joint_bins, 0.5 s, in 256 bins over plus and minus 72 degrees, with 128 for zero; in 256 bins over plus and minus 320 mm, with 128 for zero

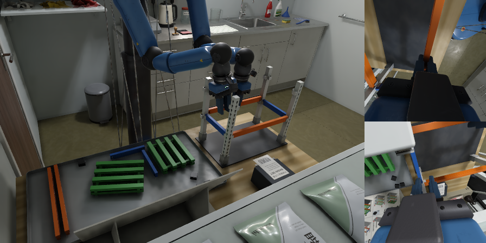R joints -11 24 89 6 -104 -152, 593 -97 227, 14 13 -98, 26 95 16, 21. L joints -17 20 84 -1 -104 -90, 537 82 159, 1 1 -100, -96 28 0, 12. Torso joints 845. Base. Camera 1064 -825 730, -57 60 -56, 70 71 5

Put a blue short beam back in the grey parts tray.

128 128 128 128 128 128 58 129 127 134 129 123 123 1 128 128 128 128
